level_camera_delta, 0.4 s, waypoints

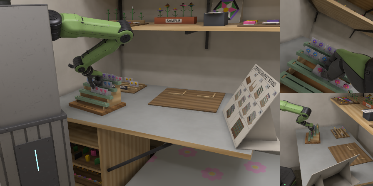R -276 432 1540, -4 96 29, 59 -21 78, 0, tips 20 37 125, 21 57 126, 6 34 78, -10 33 67. Base. Camera 559, -1 30 95, 100 3 0

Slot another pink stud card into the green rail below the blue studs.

R500498500500500500500t501510497i500500500r500500500 B500500500
